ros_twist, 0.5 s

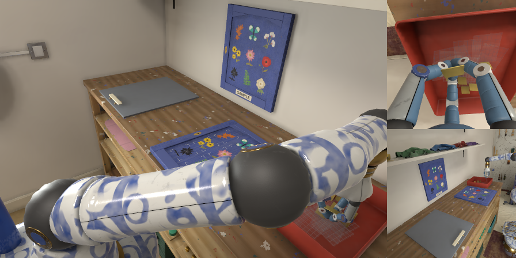R 586 -224 102, 0 2 -100, 58 81 2, 0, tips 0 -5 145, 8 1 145, -5 5 146. Base. Camera 59 -345 593, 51 68 -53, 81 -59 3

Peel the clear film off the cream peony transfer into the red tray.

twist: {linear: {x: 0.079, y: -0.002, z: -0.116}, angular: {x: 0.00, y: -0.01, z: 0.00}}
gripper: {position: 0.020}
thumb: {thumb_x: 0.000, thumb_y: 0.000, thumb_z: 0.000}
index: {index_x: 0.000, index_y: 0.000, index_z: 0.000}
middle: {middle_x: 0.000, middle_y: -0.002, middle_z: 0.000}
cmd_vel: {linear: {x: 0.000, y: 0.000}, angular: {z: 0.000}}
